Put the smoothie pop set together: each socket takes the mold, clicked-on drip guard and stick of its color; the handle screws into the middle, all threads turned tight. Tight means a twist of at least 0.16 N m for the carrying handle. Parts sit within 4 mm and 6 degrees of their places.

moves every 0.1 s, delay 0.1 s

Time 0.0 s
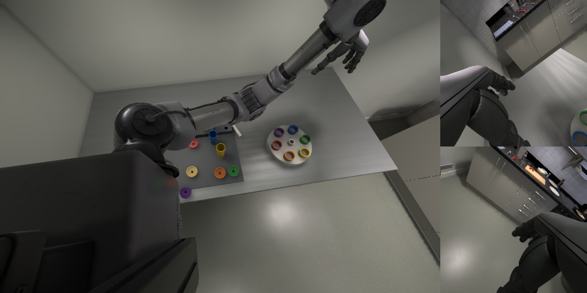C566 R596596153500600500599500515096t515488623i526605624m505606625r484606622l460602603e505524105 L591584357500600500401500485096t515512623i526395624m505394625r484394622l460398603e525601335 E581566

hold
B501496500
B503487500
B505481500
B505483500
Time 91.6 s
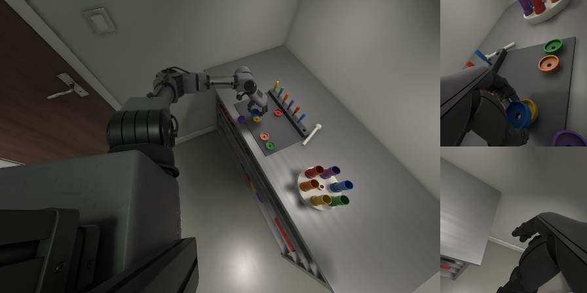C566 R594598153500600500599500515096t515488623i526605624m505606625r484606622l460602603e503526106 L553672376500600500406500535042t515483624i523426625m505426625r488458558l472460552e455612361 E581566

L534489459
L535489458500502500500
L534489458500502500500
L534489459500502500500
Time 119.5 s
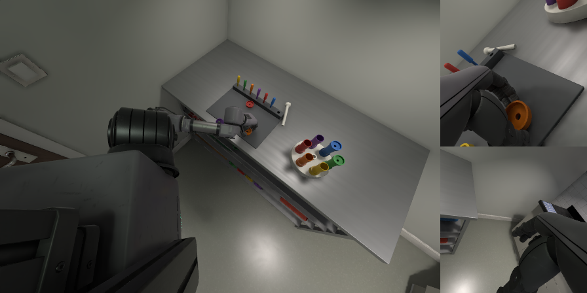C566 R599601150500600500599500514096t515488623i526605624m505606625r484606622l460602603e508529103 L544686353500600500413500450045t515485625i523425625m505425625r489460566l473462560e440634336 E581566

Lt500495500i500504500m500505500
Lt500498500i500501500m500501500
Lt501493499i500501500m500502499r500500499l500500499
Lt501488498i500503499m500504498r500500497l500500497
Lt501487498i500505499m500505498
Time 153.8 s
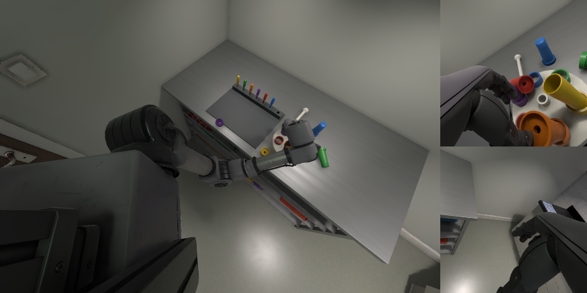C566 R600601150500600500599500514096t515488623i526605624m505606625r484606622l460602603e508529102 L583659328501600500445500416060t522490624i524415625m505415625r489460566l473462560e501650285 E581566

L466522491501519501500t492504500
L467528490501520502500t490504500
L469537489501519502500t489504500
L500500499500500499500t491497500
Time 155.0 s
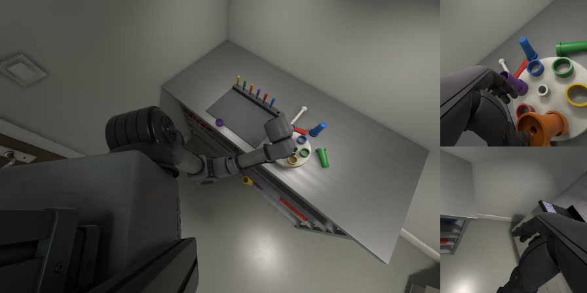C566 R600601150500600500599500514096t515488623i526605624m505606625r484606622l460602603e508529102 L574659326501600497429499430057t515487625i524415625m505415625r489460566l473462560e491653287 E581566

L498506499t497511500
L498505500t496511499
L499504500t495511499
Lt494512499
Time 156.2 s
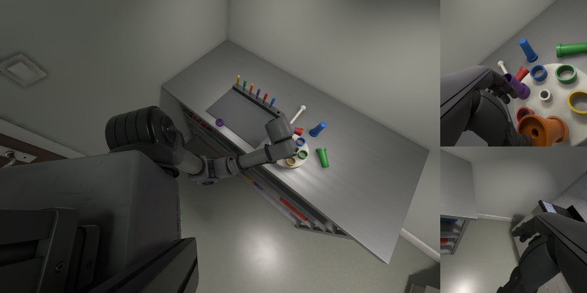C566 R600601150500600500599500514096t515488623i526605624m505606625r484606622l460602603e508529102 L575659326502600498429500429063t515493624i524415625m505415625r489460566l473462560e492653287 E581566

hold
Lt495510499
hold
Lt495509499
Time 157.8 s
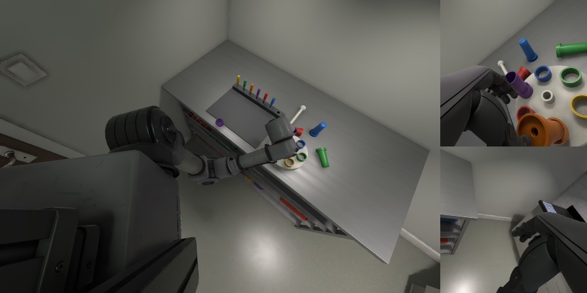C566 R600601150500600500599500514096t515488623i526605624m505606625r484606622l460602603e508529102 L575659326501600498429499429062t515491623i524415625m505415625r489460566l473462560e492653287 E581566

Lt496503500
Lt496503500
Lt496503500
Lt496502500
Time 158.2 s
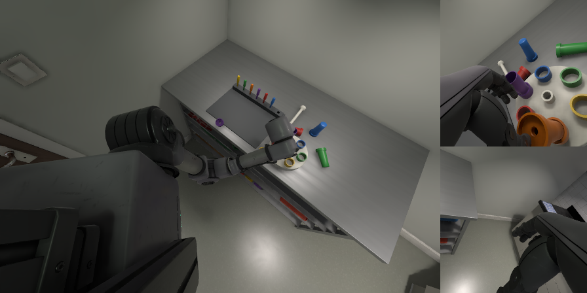C566 R600601150500600500599500514096t515488623i526605624m505606625r484606622l460602603e508529102 L575659326501600498429499429060t516490623i524415625m505415625r489460566l473462560e492653287 E581566

hold
Lt495503500
hold
Lt495502500i500501500
L501503501
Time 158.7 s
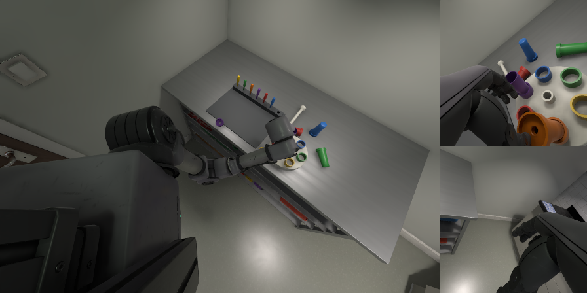C566 R600601150500600500599500514096t515488623i526605624m505606625r484606622l460602603e508529102 L575658326501600498429499429059t516489623i524415625m505415625r489460566l473462560e492653287 E581566

L503503501
L504502502t494503500
L504500502
L504497502
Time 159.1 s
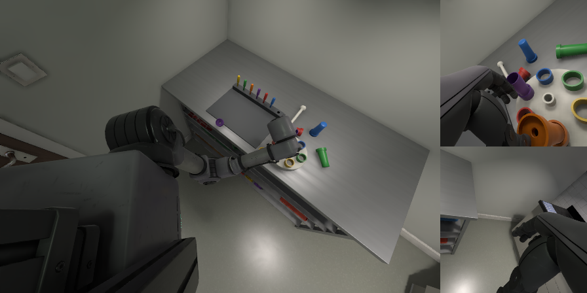C566 R599601150500600500599500514096t515488623i526605624m505606625r484606622l460602603e508529102 L577658326501600498429499429062t514492624i524415625m505415625r489460566l473462560e494652287 E581566

L503494501t496500500
L501491501
L500489500t499500501
L500486500t501500501
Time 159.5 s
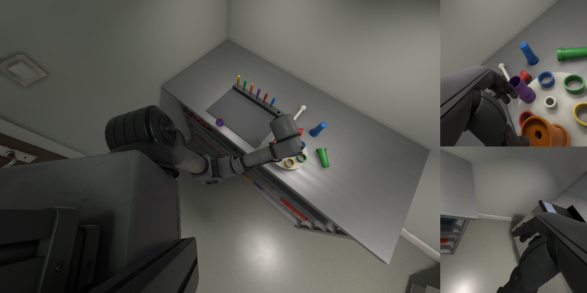C566 R599601150500600500599500514096t515488623i526605624m505606625r484606622l460602603e508529102 L578655326501600498429499429062t511492624i524415625m505415625r489460566l473462560e496651288 E581566

L501482500t504499501
L501477500
L500474500
L500473500t501500500
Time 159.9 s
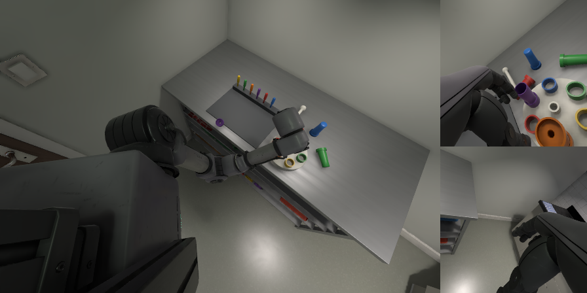C566 R599601150500600500599500514096t515488623i526605624m505606625r484606622l460602603e508529102 L578647326501600498429500429061t514491625i524415625m505415625r489460566l473462560e500650288 E581566

L500474500
L500480500
L500487500
L500493500
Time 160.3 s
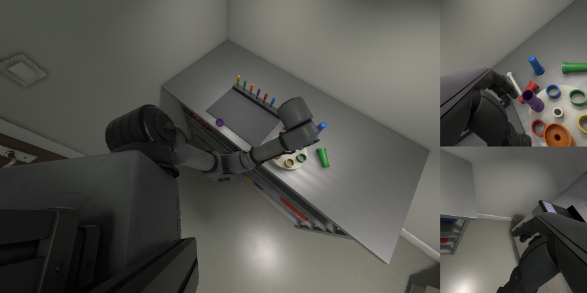C566 R599601150500600500599500514096t515488623i526605624m505606625r484606622l460602603e508529102 L578636326501600498429499429061t515491625i524415625m505415625r489460566l473462560e508646289 E581566

hold
hold
hold
E492500
E472501
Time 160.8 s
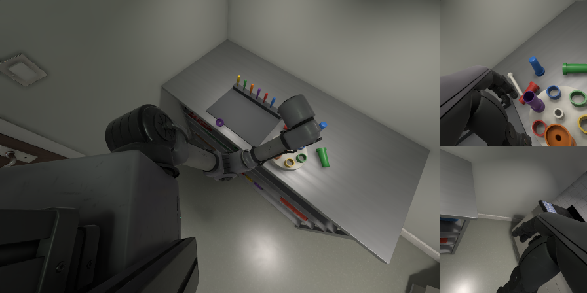C566 R599601150500600500599500514096t515488623i526605624m505606625r484606622l460602603e508529102 L578636326501600498429499429061t515491625i524415625m505415625r489460566l473462560e509646289 E581566

E443502
E411503
E383504
E361505
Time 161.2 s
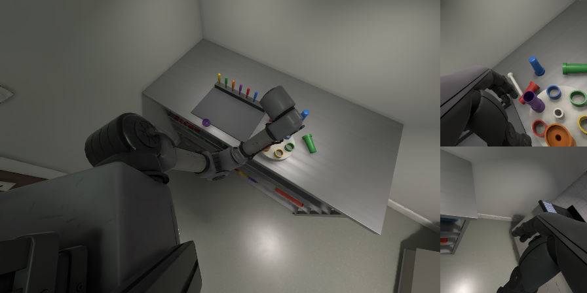C566 R607598167500600500595500530096t515488623i526605624m505606625r484606622l460602603e524526106 L557633338501600498441499419061t515491625i524415625m505415625r489460566l473462560e495643290 E567567

E347505
E342505
E348505
E364505
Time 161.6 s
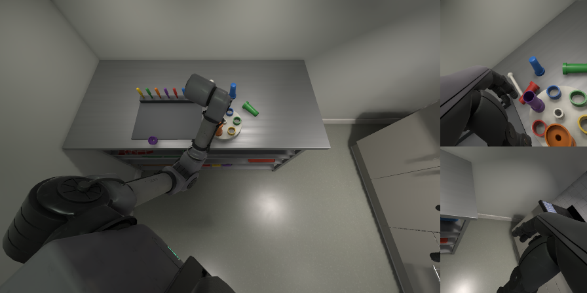C568 R627598239500600500563500578096t515488623i526605624m505606625r484606622l460602603e592526142 L491633353502600499496499400061t515491625i524415625m505415625r489460566l473462560e465643280 E529568

E389504
E419503
hold
hold
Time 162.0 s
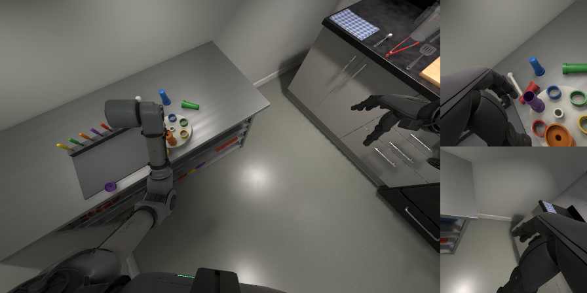C568 R601598304500600500511500599096t515488623i526605624m505606625r484606622l460602603e623526204 L424632328502600500551499414061t515491625i524415625m505415625r489460566l473462560e443642252 E503569

hold
hold
hold
hold
hold
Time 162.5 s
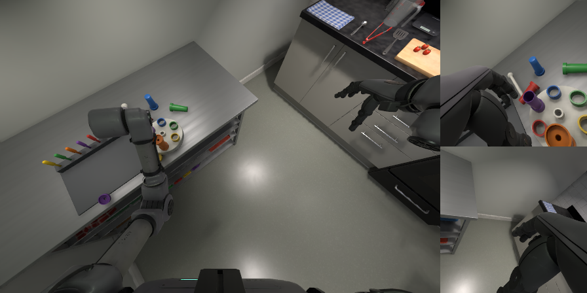C569 R597598318500600500499500600096t515488623i526605624m505606625r484606622l460602603e632526221 L419633320502600501561499421061t515491625i524415625m505415625r489460566l473462560e447643246 E500569

L503504508500502501500t500499500i500502500m500502500
L506510516501504501500t501500500i500501500m500501500
L509517526503508502500t500495500i500503500m500502500r500500499l500500499
L511522534505511503500t500499500i500501500r500501500l500500499
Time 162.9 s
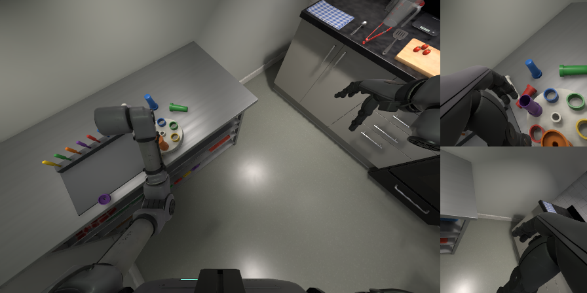C569 R597598318500600500499500600096t515488623i526605624m505606625r484606622l460602603e632526221 L421636324501600502557501418059t515491625i524417625m505416625r489460566l473462560e448643247 E500569

L513526539506514503500t500501500m500501500l500501500
L514527540506516504500t500497500i500503500m500503500r500500499l500500499
L514526539507517504500t500499500i500501500m500501500r500499500l500500501
L514525538507517504500t500497500i500501500m500501500
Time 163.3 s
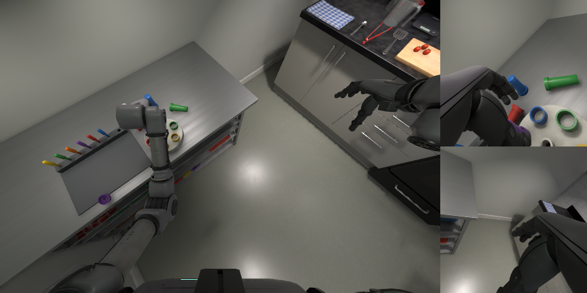C569 R597598318500600500499500600096t515488623i526605624m505606625r484606622l460602603e632526221 L427648343496599511535511407054t515488625i524419625m505418625r489460565l473463559e450643247 E500569

L513526538507517504500t500500499i500499500r500500501l500500501
L513525539507516504500
L513526540508516504500
L513527541508517504500
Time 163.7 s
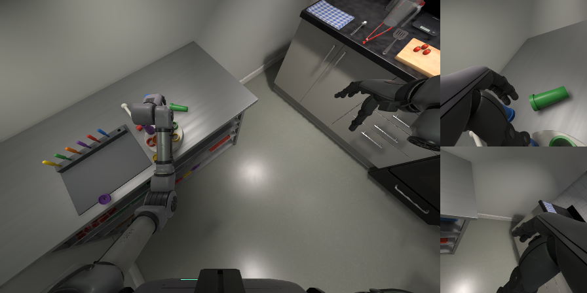C569 R597598318500600500499500600096t515488623i526605624m505606625r484606622l460602603e632526221 L431658358494598519514520403054t515488624i524419625m505418625r489460566l473463560e450641249 E500569

L512526539506515503500
L511524536505512503500t500500501
L508520525504508502500
L505515514503505501500
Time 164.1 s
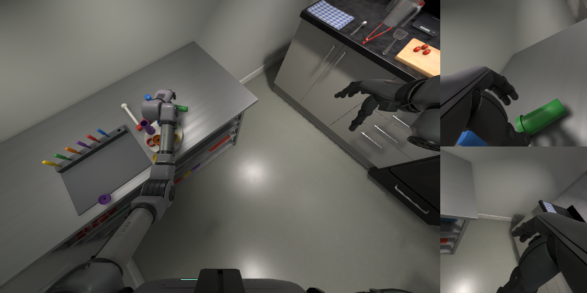C569 R597598318500600500499500600096t515488623i526605624m505606625r484606622l460602603e632526221 L437670375494596528492528404054t515488624i524419625m505418625r489460566l473463560e449634259 E500569

L501508505
hold
L500500500
hold
L500501500
L500507501
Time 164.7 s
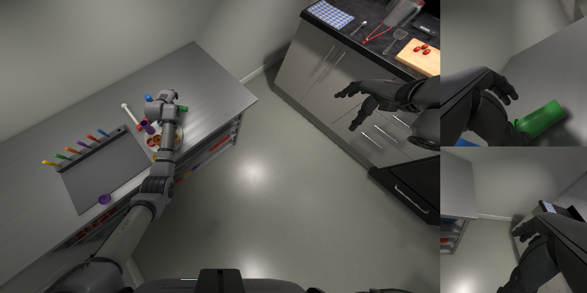C569 R597598318500600500499500600096t515488623i526605624m505606625r484606622l460602603e632526221 L437672377494595530490529405054t515488625i524419625m505418625r489460566l473463560e448634260 E500569

L500513502
L500519503
L500522504501500500500t500499500i500502500m500502500
L500519503t500495500i500505500m500505500
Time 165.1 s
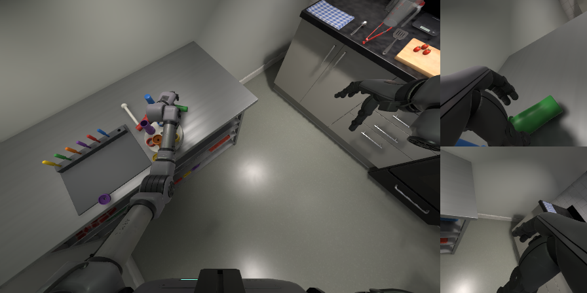C569 R597598318500600500499500600096t515488623i526605624m505606625r484606622l460602603e632526221 L437678378494595530490529405054t515488625i524419625m505418625r489460566l473463560e448632262 E500569

L500513502
L500506501t500496500i500505500m500505500
Lt500496500i500505500m500505500
L500500500t500496500i500505500m500505500
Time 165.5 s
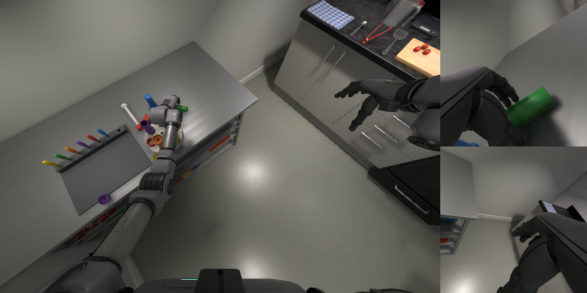C569 R597598318500600500499500600096t515488623i526605624m505606625r484606622l460602603e632526221 L437683379494595531490530405044t515483625i523424625m505424625r489460566l473463560e448631263 E500569

Lt500496500i500505500m500505500
Lt500495500i500505500m500505500
Lt500495500i500505500m500505500
Lt500498500i500505500m500501500
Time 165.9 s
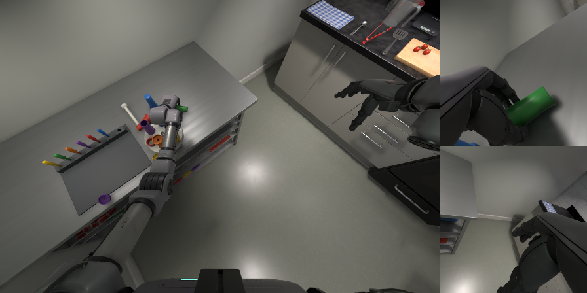C569 R597598318500600500499500600096t515488623i526605624m505606625r484606622l460602603e632526221 L437683379494595531490530405033t515478625i522431625m505430625r489460566l473463560e448631263 E500569

Lt500495499i500501500m500502500
Lt501488497i500504499m500505498r500500497l500500498
Lt501481495i499507498m500508497
L500499500t502481495i499509497m500509496r500500497l500500497
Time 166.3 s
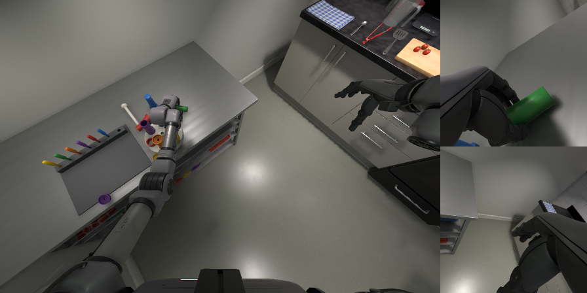C569 R597598318500600500499500600096t515488623i526605624m505606625r484606622l460602603e632526221 L437683379494595531490530405031t515477624i522431626m505431625r489460564l473463558e448631263 E500569

L500492500500500502500t501480495i499510497m500510497r500500497
L500484500501501505500r500500497l500500498
L501476499503502510500r500500497l500500498
L500473497503502515500r500500497l500500498
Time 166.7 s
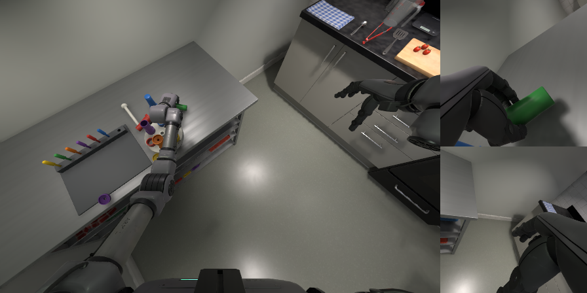C569 R597598318500600500499500600096t515488623i526605624m505606625r484606622l460602603e632526221 L437677379487594533486531406030t514476624i522432625m505431625r489460561l473463556e450633261 E500569

L499474495504502518500
L497476494504503518500t503480495r500499497l500499498
L495479491504503518500
L493481490505503519500
